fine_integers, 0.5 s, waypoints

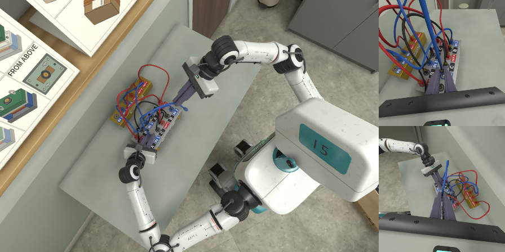R 470 160 385, 13 60 -79, 98 -21 0, 5. L 503 321 127, 43 -55 -71, -79 -62 0, 13. Base. Camera 249 290 1085, 17 -14 -97, -65 -76 0
47046,15983,38531,-20517,-16596,-7097,452,50334,32092,12697,23675,-11553,9705,1265,0,0,0

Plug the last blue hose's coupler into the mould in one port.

47045,15970,38546,-20511,-16592,-7104,0,50361,31975,11422,23693,-11562,9690,0,-1,3,3
